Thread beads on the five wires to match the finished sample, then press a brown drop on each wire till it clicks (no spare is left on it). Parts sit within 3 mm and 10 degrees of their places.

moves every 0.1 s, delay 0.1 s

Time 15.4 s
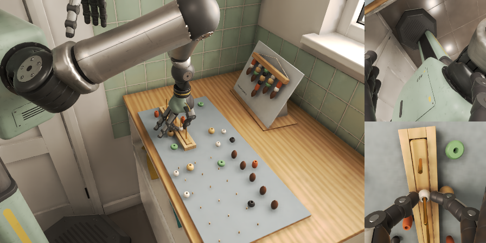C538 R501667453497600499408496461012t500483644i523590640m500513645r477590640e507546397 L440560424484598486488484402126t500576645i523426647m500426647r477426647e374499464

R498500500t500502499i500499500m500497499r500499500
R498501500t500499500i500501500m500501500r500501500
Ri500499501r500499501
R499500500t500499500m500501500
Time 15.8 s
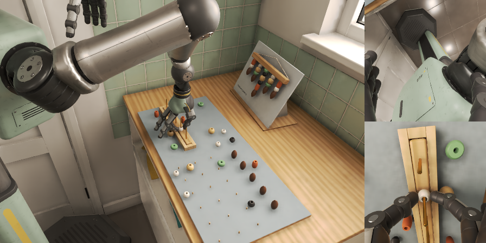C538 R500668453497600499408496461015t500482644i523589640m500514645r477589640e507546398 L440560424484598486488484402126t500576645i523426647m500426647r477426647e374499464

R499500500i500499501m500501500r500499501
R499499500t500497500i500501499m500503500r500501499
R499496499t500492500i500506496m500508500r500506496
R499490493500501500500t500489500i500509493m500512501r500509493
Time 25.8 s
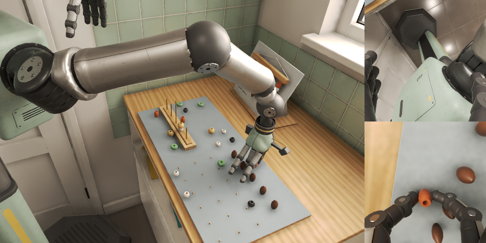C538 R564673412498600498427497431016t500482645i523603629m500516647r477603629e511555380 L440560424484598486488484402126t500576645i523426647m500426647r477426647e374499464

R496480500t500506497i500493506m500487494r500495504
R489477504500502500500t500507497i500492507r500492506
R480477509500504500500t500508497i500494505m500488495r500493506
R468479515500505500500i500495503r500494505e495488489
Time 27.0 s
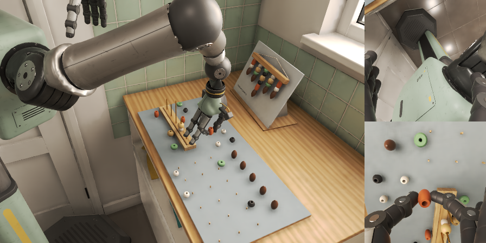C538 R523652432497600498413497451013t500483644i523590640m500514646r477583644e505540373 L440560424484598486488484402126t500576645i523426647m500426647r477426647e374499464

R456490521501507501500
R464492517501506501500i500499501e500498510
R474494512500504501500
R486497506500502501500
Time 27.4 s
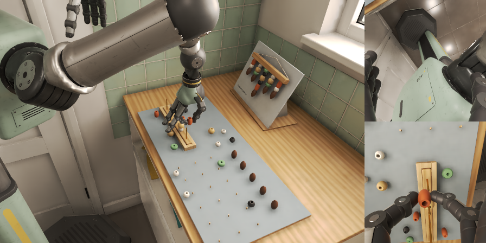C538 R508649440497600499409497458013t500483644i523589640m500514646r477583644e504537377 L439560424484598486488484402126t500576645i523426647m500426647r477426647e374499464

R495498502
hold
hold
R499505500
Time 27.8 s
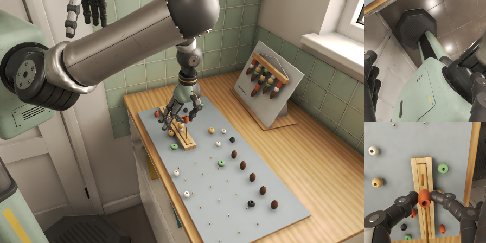C538 R505648442496600499408496460013t500483644i523588640m500514646r477583644e504537379 L440560424484598486488484402126t500576645i523426647m500426647r477426647e374499464

R500510500
R500511500
R499510500
R498509499
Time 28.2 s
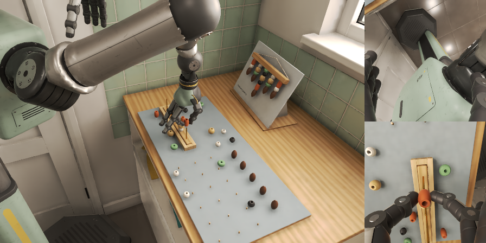C538 R505653442496600499408496460013t500483644i523588640m500514646r477583644e505538380 L440560424484598486488484402126t500576645i523426647m500426647r477426647e374499464

R498509499
R498515500
R499522501
R499526500
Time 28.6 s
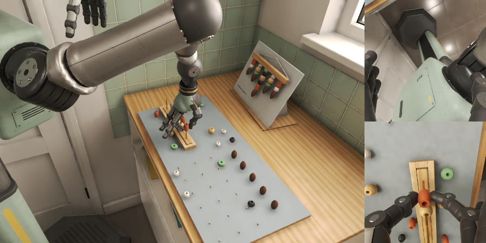C538 R505659441496600498408496460013t500483644i523588640m500514646r477583644e506541382 L440560424484598486488484402126t500576645i523426647m500426647r477426647e374499464

R499524500
R498514500
hold
hold
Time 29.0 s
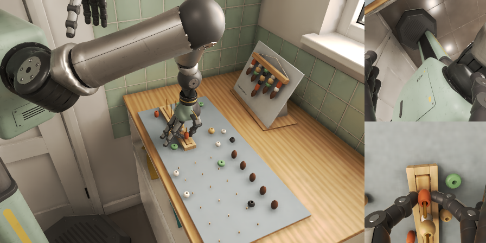C538 R506667441496600498408496460013t500483644i523588640m500514646r477583644e508546386 L440560424484598486488484402126t500576645i523426647m500426647r477426647e374499464

hold
hold
Rt500506498m500492497r500505497
R498500501t500502499m500497499r500502499
Rt500499500m500501500r500499500
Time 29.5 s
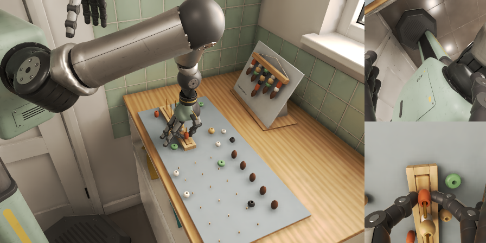C538 R505667441496600499408496460013t500483644i523588640m500514646r477583643e508546386 L440560424484598486488484402126t500576645i523426647m500426647r477426647e374499464

R498500500r500499501
R499501500t500499500m500501500
Rt500499500m500501500r500498502
R499499500t500496500i500503498m500504500r500504498
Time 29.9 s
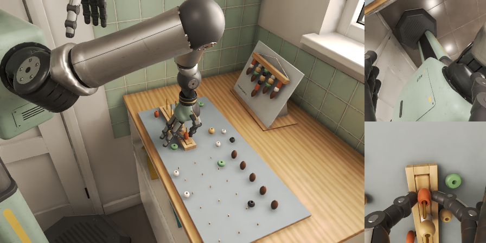C538 R505668442496600499408496460016t500481645i523588640m500515646r477583643e508546386 L440560424484598486488484402126t500576645i523426647m500426647r477426647e374499464

R498495499t500493500i500507495m500508500r500509494
R498488497t500490500i500510492m500511500r500510493
R497481492i500509493m500510500r500514490
R493481478i500507494r500511492
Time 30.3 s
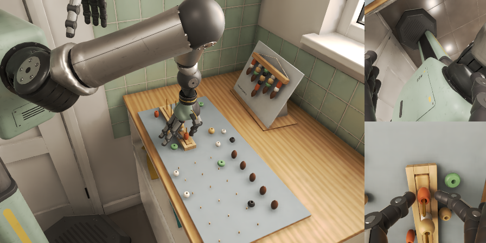C538 R505666441497600499408496460029t500475645i523594637m500522646r477587641e508545385 L440560424484598486488484402126t500576645i523426647m500426647r477426647e374499464

R490486464i500507494e497501459
R489496454i500504497e498510450
R488504449i500504496r500504496e496517446
R487509448i500503497r500504496e494525445
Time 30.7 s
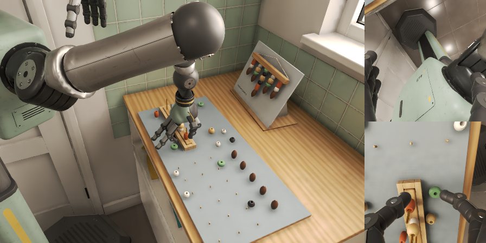C538 R502661427496600499408496460040t500470645i523599632m500528646r477598633e506545368 L439560424484598486488484402126t500576645i523426647m500426647r477426647e374499464

R487511450499501499500
R489509460r500502498
R491507471e489523466
R495503485
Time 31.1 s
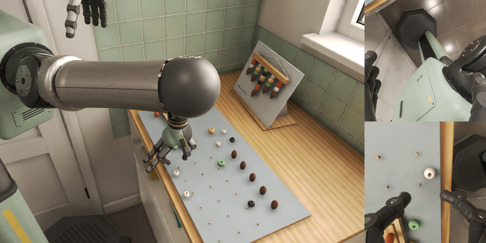C538 R497665409497600499408497461040t500470645i523602630m500529646r477598634e502558343 L440560424484598486488484402126t500576645i523426647m500426647r477426647e374499465

hold
hold
hold
R500509498t500501500r500507494
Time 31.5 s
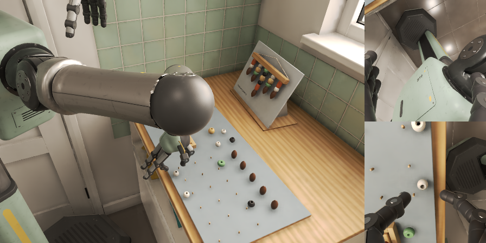C538 R495666403497600499408497461040t500470645i523602629m500529646r477596635e500560340 L440560424484598486488484402126t500576645i523426647m500426647r477426647e374499464

R501518497t500505500m500496500
R501518498t500508500m500492500r500506495
R500513500t500511500m500489500
R499507501500499500500t500511500m500489500
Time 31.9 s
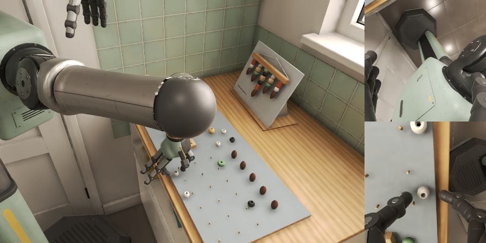C538 R496672403497600499408496461034t500474645i523602629m500525646r477601631e502563341 L440560424484598486488484402126t500576645i523426647m500426647r477426647e374499464

Rt500507500
Rt500503499i500499501m500496499r500499500
Rt500507498i500495504m500491497r500497503
R497497499t500509497i500494505m500489496r500494505
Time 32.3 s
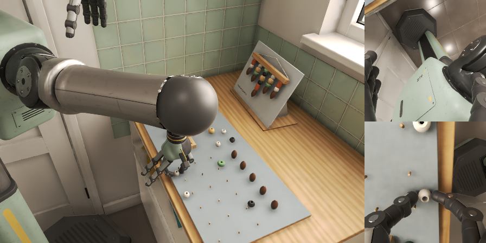C538 R497674403497600499408497460017t500481645i523602629m500516646r477602630e502563342 L440560424484598486488484402126t500576645i523426647m500426647r477426647e374499464

R497492499i500494505r500494505
R498485499t500509497i500494505r500494505
R499480501i500493505m500490496r500494505
R501476508i500493505r500493505
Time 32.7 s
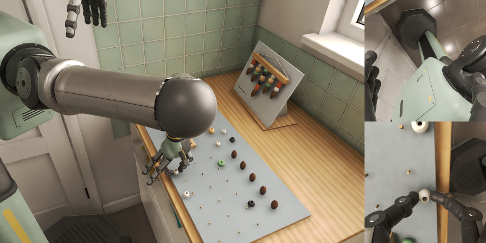C538 R496671403497600499408496460013t500483644i523596635m500514645r477596635e501563340 L440560424484598486488484402126t500576645i523426647m500426647r477426647e374499464

R503474518i500493504
R505475530i500493504
R507477541i500493504r500496502
R507480547i500493504r500496502
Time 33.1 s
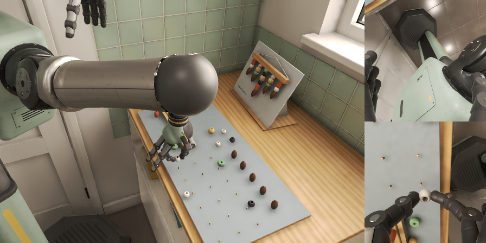C538 R498662408497600499408497460013t500483644i523588640m500514646r477589640e502552348 L440560423484598486488484402126t500576645i523426647m500426647r477426647e374499464

R508482548
R508484545i500496502r500495502
R507485542
R505488534r500495502
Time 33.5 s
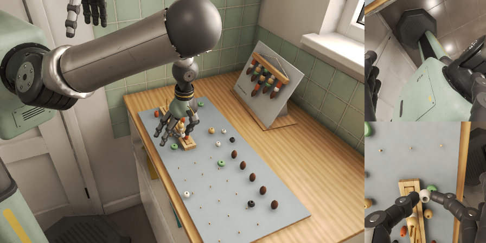C538 R503653430497600498408496460013t500483644i523580644m500514646r477584642e504540370 L440560424484598486488484402126t500576645i523426647m500426647r477426647e374499464

R503491525i500498500r500496502
R501495513
hold
R499498500
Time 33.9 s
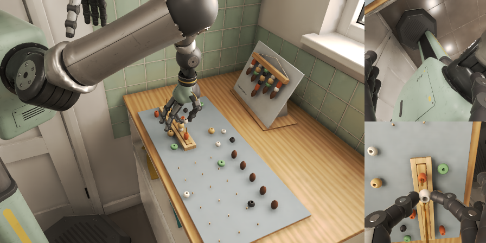C538 R505649442497600498408496460013t500483644i523578645m500514646r477579645e504536380 L440560424484598486488484402126t500576645i523426647m500426647r477426647e374499464

hold
hold
hold
R500505499
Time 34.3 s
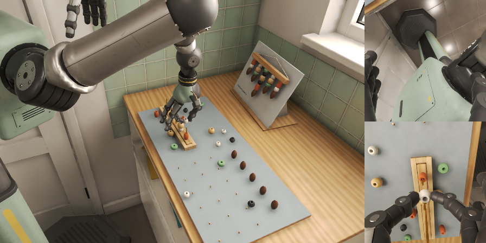C538 R505649442497600499408496460013t500483644i523578645m500514646r477578645e503536380 L440560424484598486488484402126t500576645i523426647m500426647r477426647e374499464

R501510498
R501511499
R499509500
R498508500
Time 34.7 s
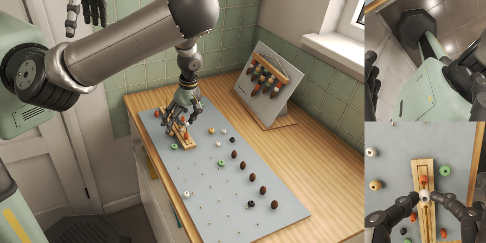C538 R506653442497600498408496460013t500483644i523578645m500514646r477578645e504538381 L440560424484598486488484402126t500576645i523426647m500426647r477426647e374499464

R498509500
R499514499
R499517499
R498512500
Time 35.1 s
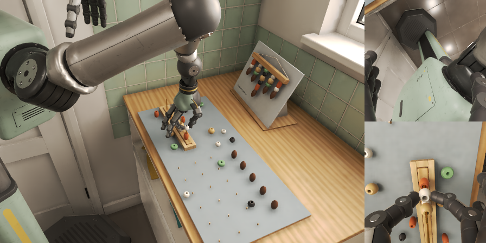C538 R505657442497600498408496460013t500484644i523578645m500514645r477578645e506540383 L440560424484598486488484402126t500576645i523426647m500426647r477426647e374499464

hold
hold
hold
hold
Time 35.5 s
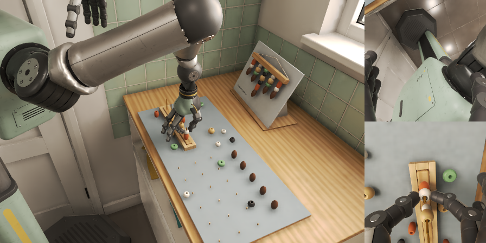C538 R505661442497600498408496460013t500484644i523578645m500514645r477578645e506542384 L440560424484598486488484402126t500576645i523426647m500426647r477426647e374499464

hold
Rt500507498
Rt500498502i500504499m500499501r500504498
Rt500477507i500512494m500521506r500512494
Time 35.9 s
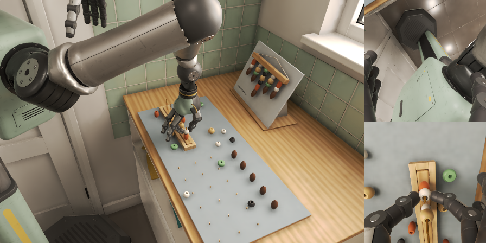C538 R505661442497600498408496460013t500484644i523578645m500514645r477578645e506542384 L440560424484598486488484402126t500576645i523426647m500426647r477426647e374499464

Rt500458506i500515492m500536506r500514492
Rt500452501i500518488m500547502r500513492
Rt500460496i500515489m500538497r500513491
Rt500474493m500528494r500511491
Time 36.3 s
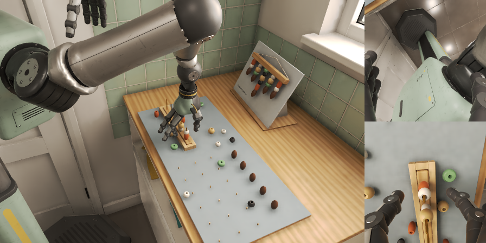C538 R505661442497600498408496460077t500451652i523593637m500546652r477591638e506542384 L440560424484598486488484402126t500576645i523426647m500426647r477426647e374499464

Rt500488496
Rt500492497
R499499500500501500500t500497498m500500499r500502498
R498500499500508500500t500502499m500495500
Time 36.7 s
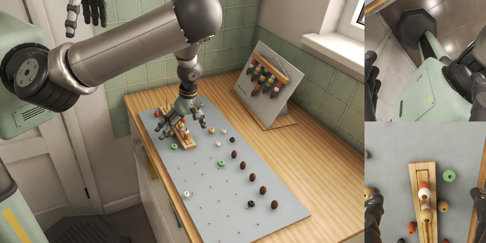C538 R505661442497600498408496460126t500428646i523602630m500573647r477601630e506542384 L440560424484598486488484402126t500576645i523426647m500426647r477426647e374499464

R496501498501515499500t500507499m500492500
R493502497501518499500t500509500m500490500
R492502497500519499500t500510499m500490499
R491503496500519499500t500509500m500489500
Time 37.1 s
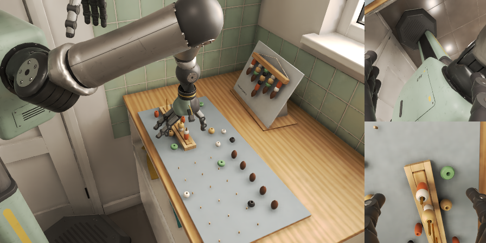C538 R504662441497600500403497478114t500433645i523602629m500565647r477602629e507543382 L440560424484598486488484402126t500576645i523426647m500426647r477426647e374499464

R488503495500519500500t500507500m500490500
R486503495500519500500t500506500m500489500
R485503494500518499500t500506500m500489500e504508494
R485504494500518499500t500507499m500488495e504508495
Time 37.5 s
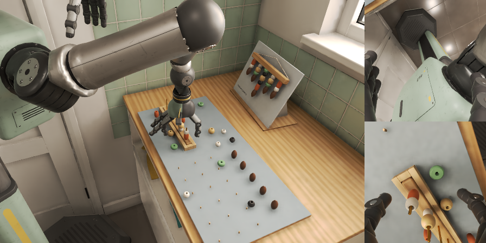C538 R501663439498600500400498503095t500441646i523602629m500554647r477602629e508545381 L440560424484598486488484402126t500576645i523426647m500426647r477426647e374499464

R487505494500518499500t500508499m500488490
R489506495500519499500t500508500m500489487
R491507496500519500500t500508497m500496493
R493508498500519500500t500509494m500496493
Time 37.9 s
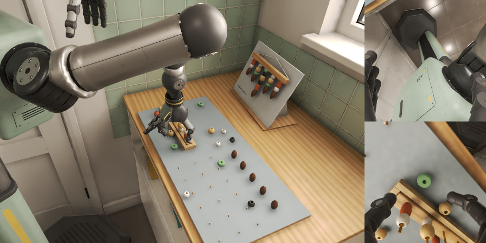C538 R495666437500600500406499534068t500450645i523602629m500536638r477602629e509548380 L440560424484598486488484402126t500576645i523426647m500426647r477426647e374499464

R495508499500518499500t500509491
R497506499500518499500t500509489
R498504500500517500500t500505493
R498502500500511500500t500503495
